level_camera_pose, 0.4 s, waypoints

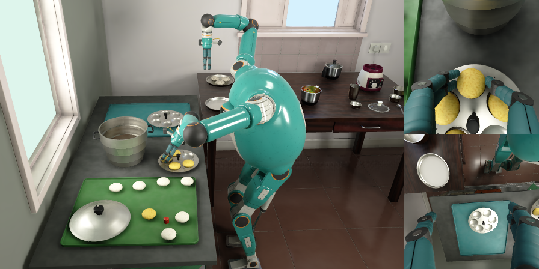R 36 715 2019, 0 100 0, 5 0 -100, 126, tips 0 -75 146, 12 74 147, -12 74 147. L -158 1011 1511, -52 85 -5, 8 11 99, 46, tips 0 32 145, 12 -29 146, -12 -33 146. Base. Camera 1046, 1 51 86, 100 -2 0
R509679755500600500505500400126t500500500i500500500m500500500 L460753628448585495508511599046t500500500i500500500m500500500 B500500500

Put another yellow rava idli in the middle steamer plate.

L460754628448585495508511599042t500499500i500501500m500502500
